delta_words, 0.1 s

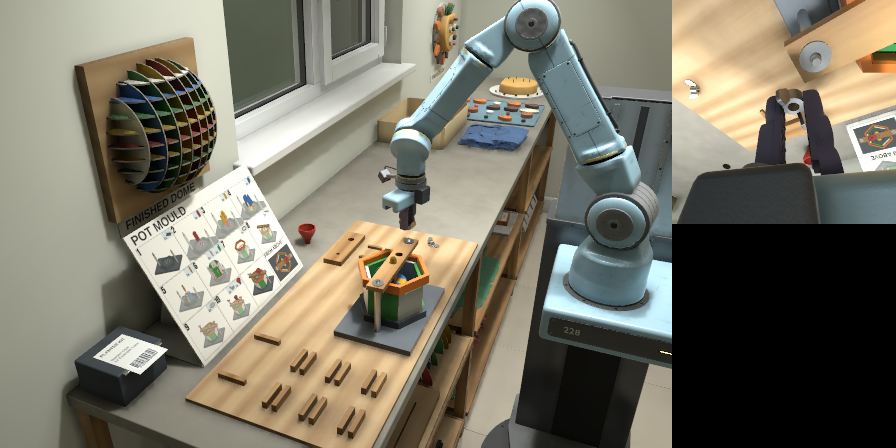R 155 608 1200, 0 100 0, -68 0 -74, 15. Base. Camera 784, -1 45 89, 100 2 0

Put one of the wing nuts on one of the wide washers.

R down 3 near 25 ccw 4 close 14 B500500500
